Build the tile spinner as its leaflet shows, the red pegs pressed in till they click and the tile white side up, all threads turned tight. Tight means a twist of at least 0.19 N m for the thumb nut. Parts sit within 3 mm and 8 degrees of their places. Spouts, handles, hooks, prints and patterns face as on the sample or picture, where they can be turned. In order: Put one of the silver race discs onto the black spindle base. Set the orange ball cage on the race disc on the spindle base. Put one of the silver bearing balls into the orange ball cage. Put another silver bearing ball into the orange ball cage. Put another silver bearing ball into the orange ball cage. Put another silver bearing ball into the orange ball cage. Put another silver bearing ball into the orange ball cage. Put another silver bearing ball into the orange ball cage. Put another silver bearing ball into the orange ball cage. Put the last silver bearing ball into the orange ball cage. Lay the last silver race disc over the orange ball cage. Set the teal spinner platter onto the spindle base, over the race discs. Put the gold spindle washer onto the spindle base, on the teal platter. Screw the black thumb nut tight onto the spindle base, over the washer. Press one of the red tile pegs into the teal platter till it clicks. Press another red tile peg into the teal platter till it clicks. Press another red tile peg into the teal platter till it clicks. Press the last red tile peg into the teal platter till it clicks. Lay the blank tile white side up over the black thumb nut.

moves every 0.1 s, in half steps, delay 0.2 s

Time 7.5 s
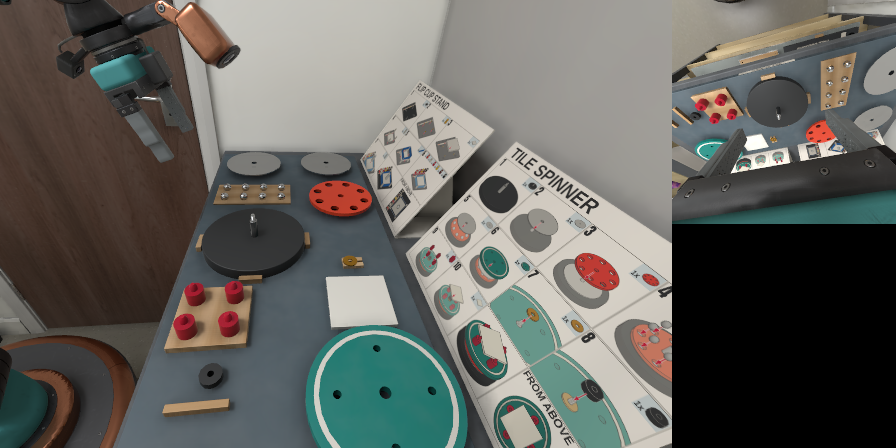C536 R441552371535594505487500599110

R519498463 B499519500
R521498463 B499519500
R521496463 B499518500
R520498465 B499518500
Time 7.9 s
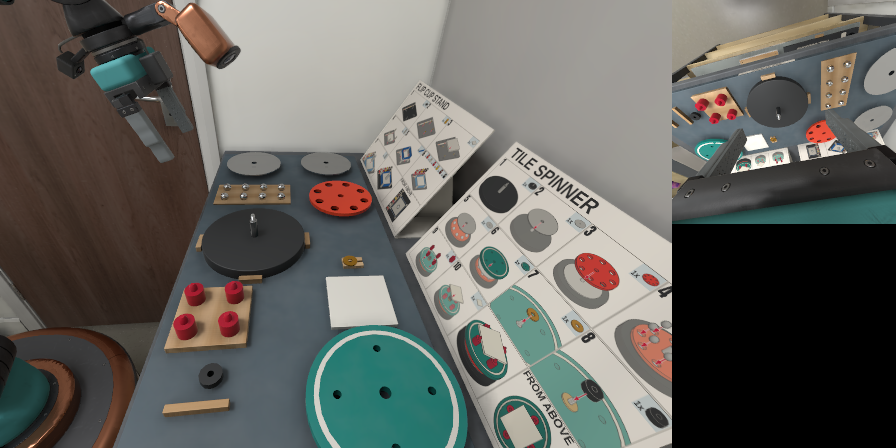C536 R441552371535594505488500599110

R520498465 B499518500
R517498464 B499518500
R520498465 B499517500
R520498465 B499517500
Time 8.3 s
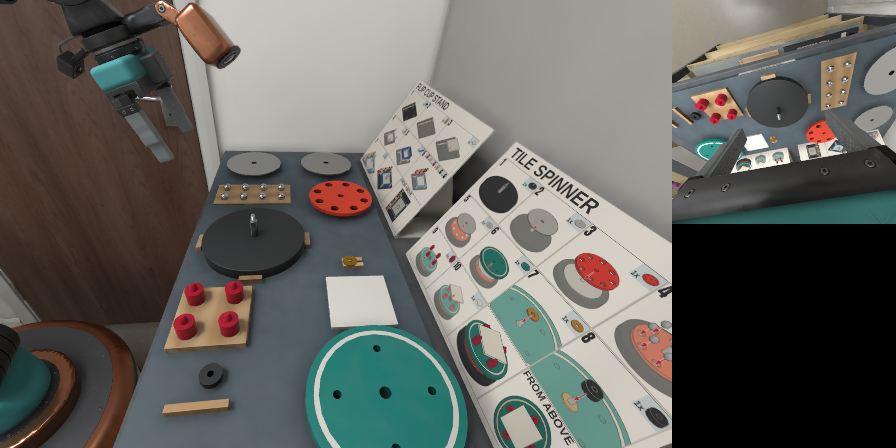C536 R441552371535594505487500599110

R518498466 B499517500
R516498467 B499517500
R516496467 B499516500
R517498469 B499515499
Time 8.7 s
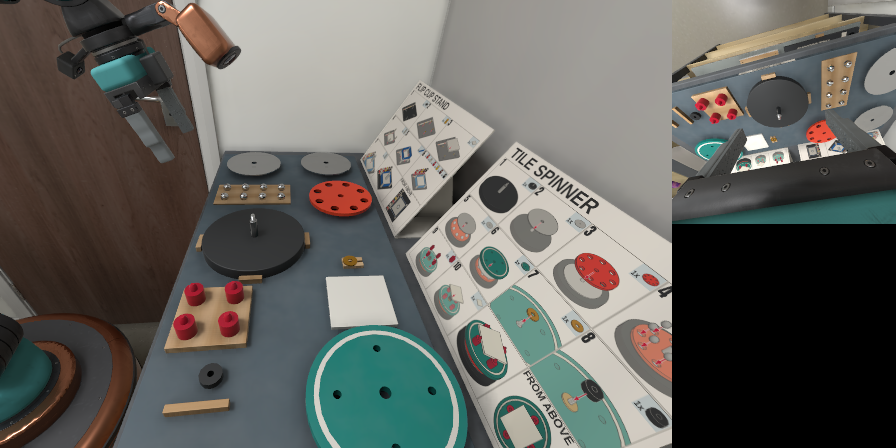C536 R441552371535594505488500599110

R517498469 B500515499
R515498469 B500515500
R516498471 B499515500
R514498472 B499514500
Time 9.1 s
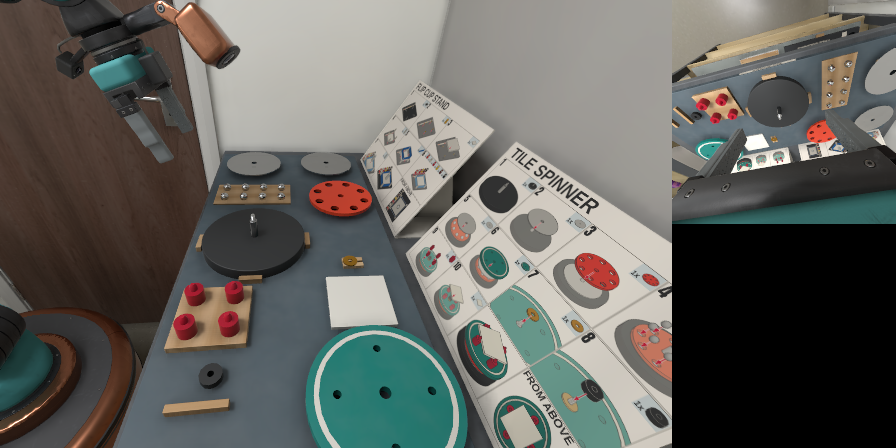C536 R441552371535593505488500599110

R514498472 B499514500
R514498472 B500513500
R513498475 B499513500
R511498476 B499512500
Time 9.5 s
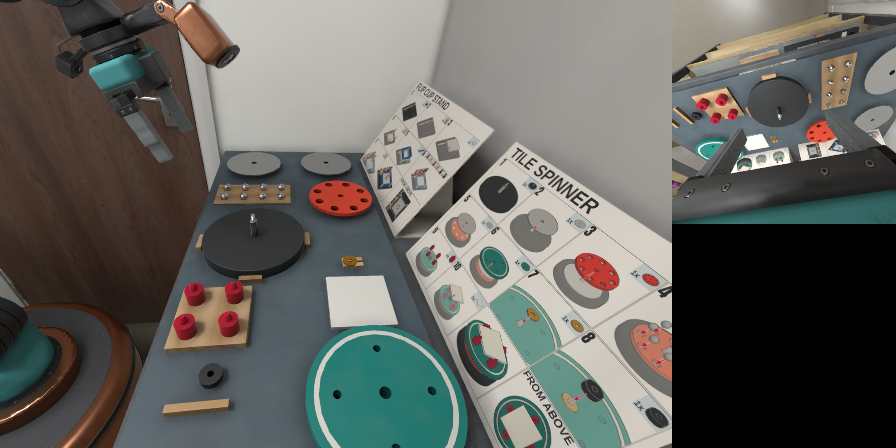C536 R441552371535593505488500599110

R511498476 B499512500
R512498477 B500511500
R513498479 B500511500
R511498480 B500510500
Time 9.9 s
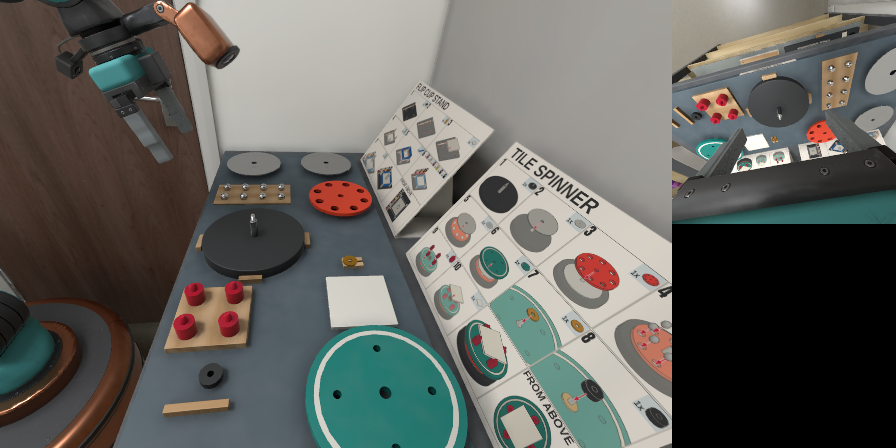C536 R441552371535593505488500599110

R509496481 B499510500
R507498482 B499509500
R507498482 B499509500
R508498483 B500508500
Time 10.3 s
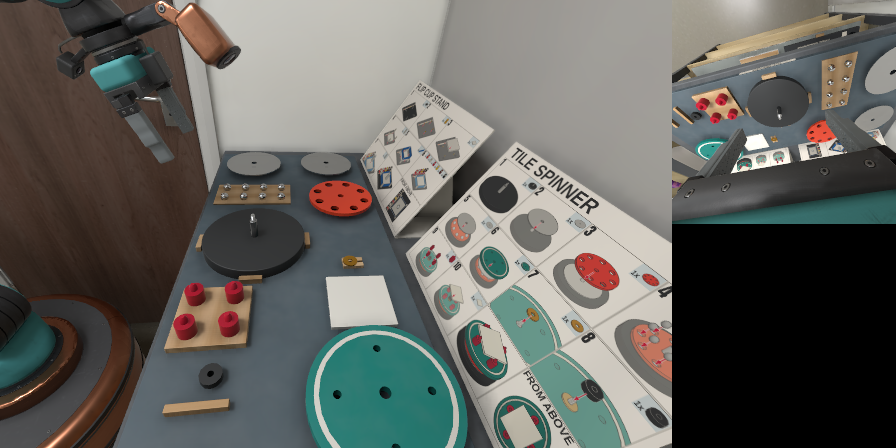C536 R441552371535593505488500599110

R507498486 B500507500
R505498487 B500506500
R505498487 B500506500
R503498488 B500506500
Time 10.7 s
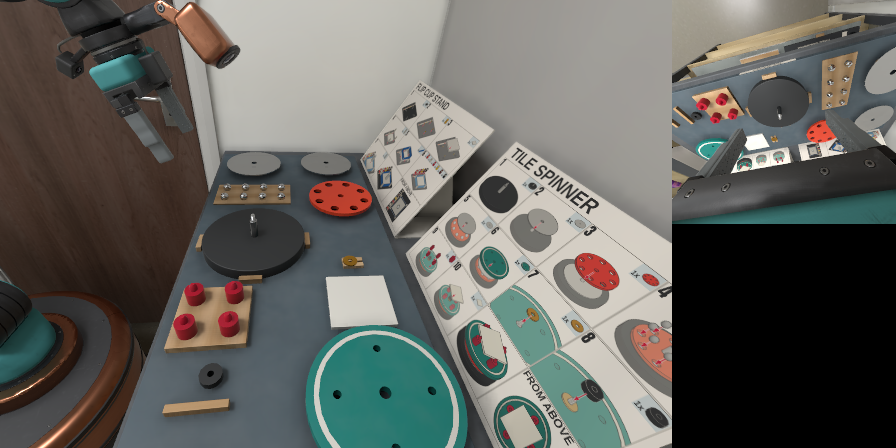C536 R441552371535593505488500599110

R504498489 B500505500
R503498492 B500504500
R501498493 B500504500
R502498495
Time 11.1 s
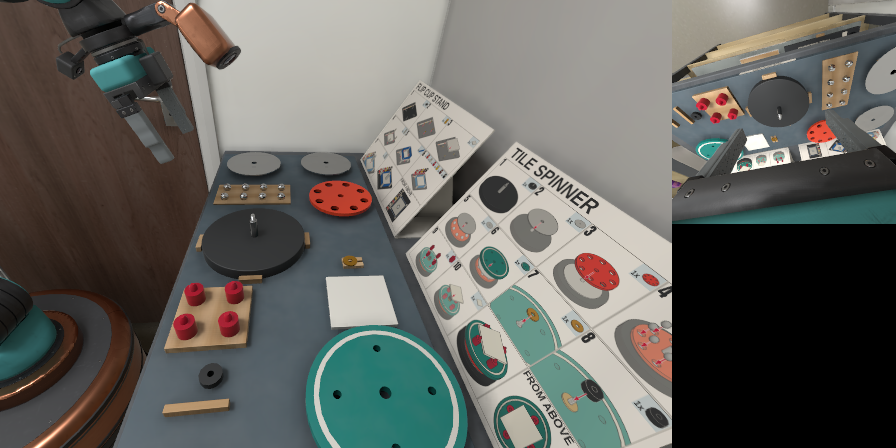C536 R441552370535593505488500599110

R500496496 B499502500
R500496496 B499502500
R498498496
hold
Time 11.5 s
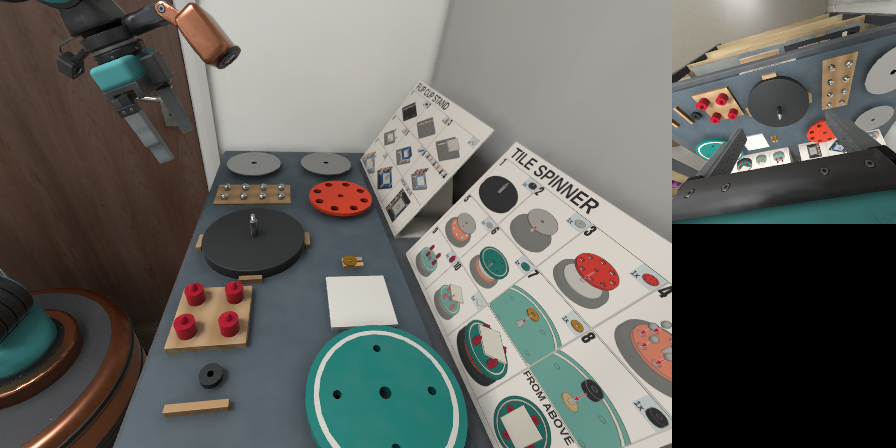C536 R441552370535593505488500599110

hold
hold
hold
R495502513505506498460
R493510529512512497460
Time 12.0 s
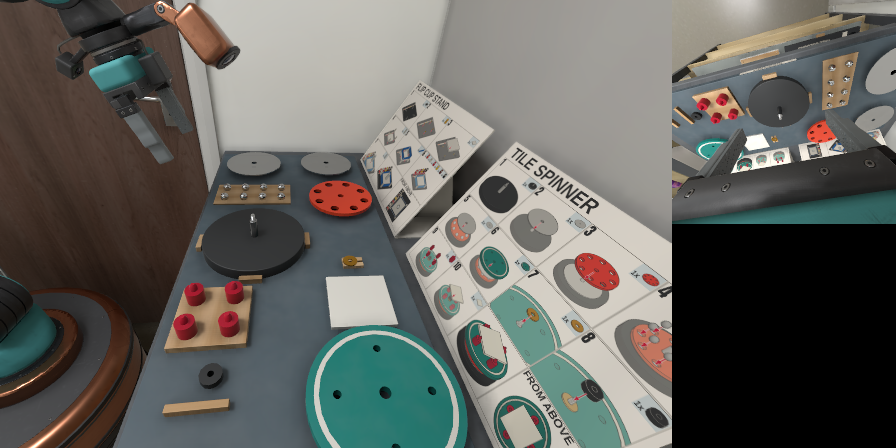C536 R441552370535593505488500599110

R489522559524522496460
R484532583536532493460
R480540609548542490472
R477544621553548488500
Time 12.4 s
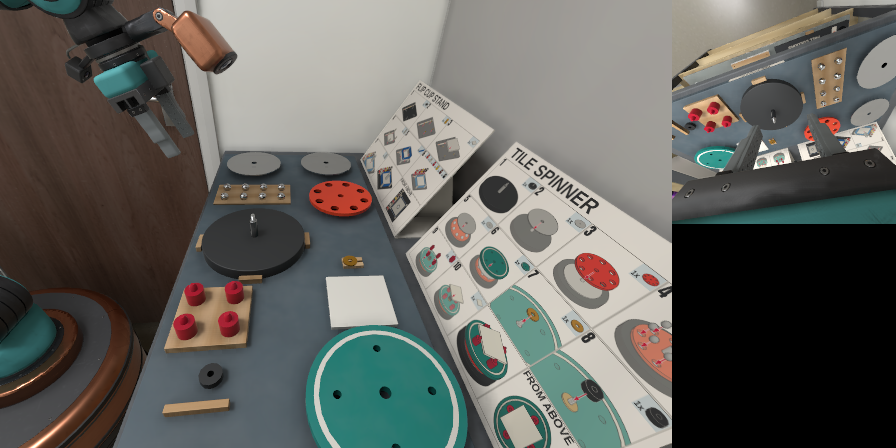C536 R440556379538592512499488599043

R476546630556552489500
R479548631558552488500
R478548630558552488500
R479546623556550489500
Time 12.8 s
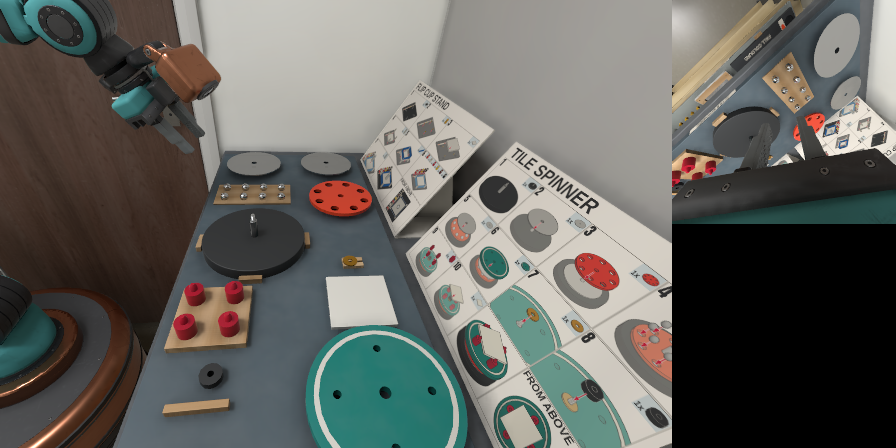C536 R437564401551582526526456586036

R480540614552546488500
R482536604548540490500
R485532590542536491500
R486528578536532493500
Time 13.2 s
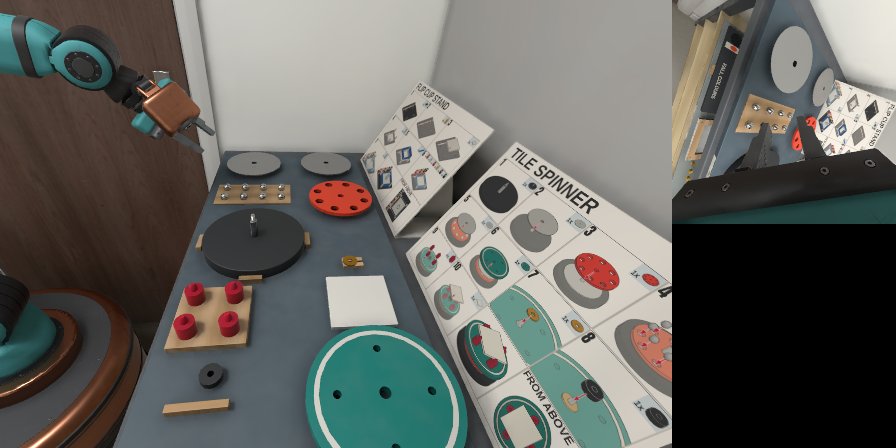C536 R434572421565568533544430557036

R488524567530526493500
R488520558528522494500
R490516548524518494500
R492512541520516496500
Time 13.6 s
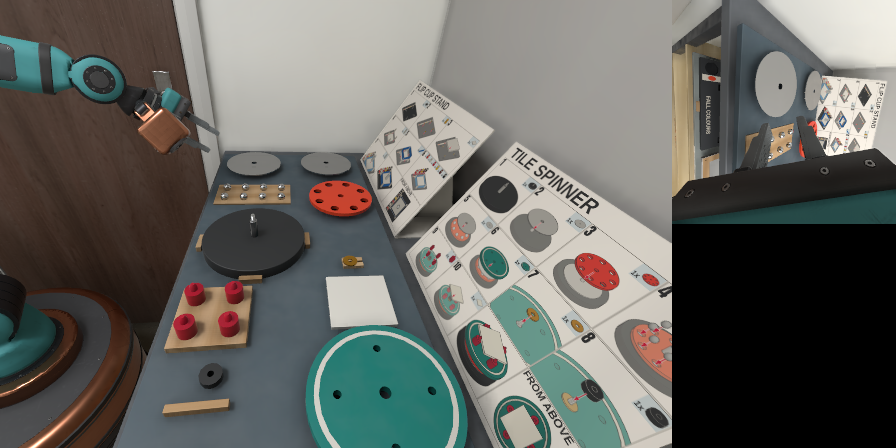C536 R432577434574558533548419534036

R493508529514512498500
R495504519510508498500
R495502509
R497500503
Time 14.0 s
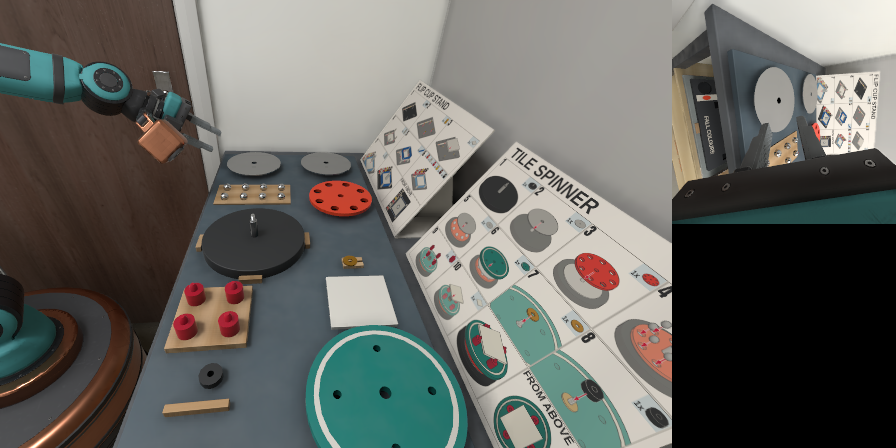C536 R431579440578554532549416521036

hold
hold
R503510501
R508526503
R513548505
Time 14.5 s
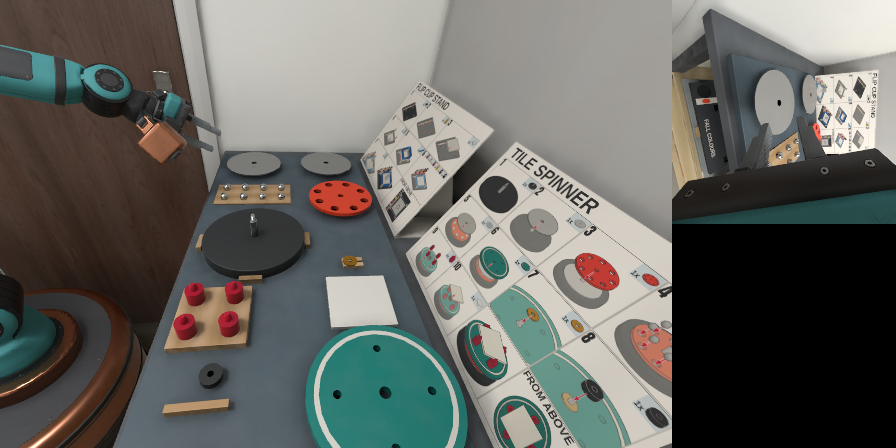C536 R431579441578553532549415521036

R518558507501500502500
R519556509
R519546509
R516532506
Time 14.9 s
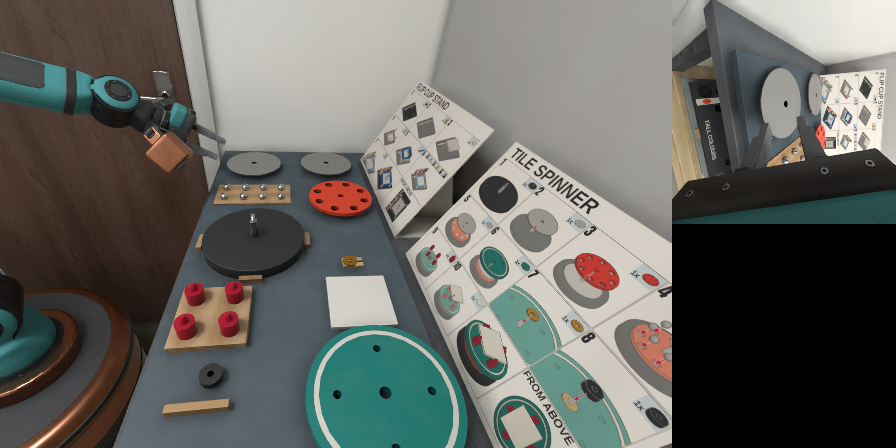C536 R434588442578553532549415520036

R515520504
R513510505
R516504506
R513498505
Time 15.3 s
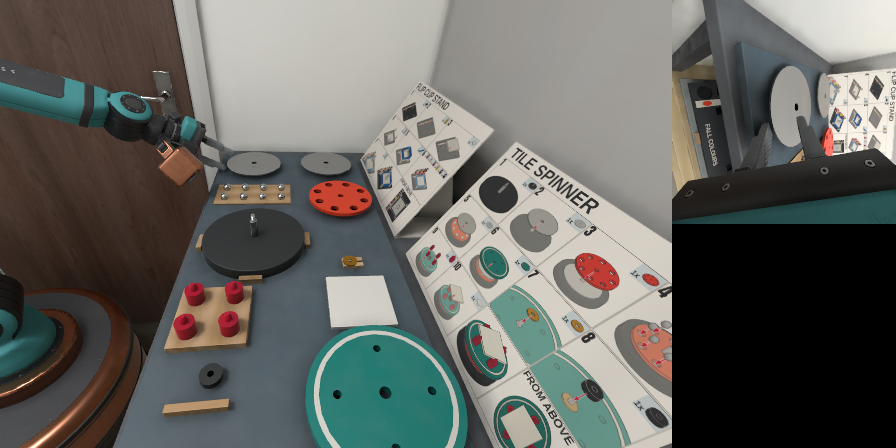C536 R437594443578553532549416520036

R511498504
R508500503
hold
hold
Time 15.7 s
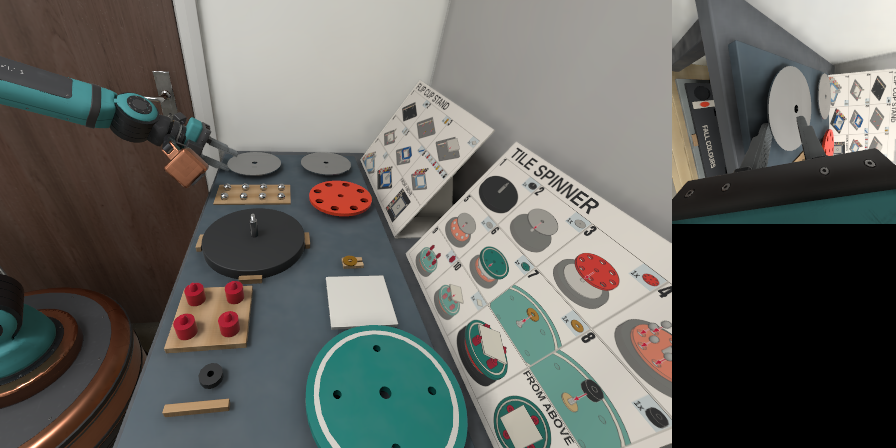C536 R439594444578554532550416521036

R502498499
hold
hold
R502498499501500497464
hold
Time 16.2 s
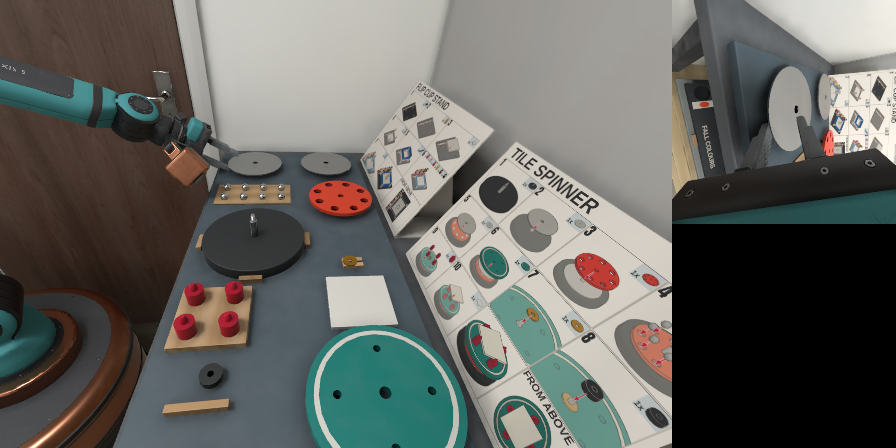C536 R439594444578554532550416521036

hold
hold
hold
hold
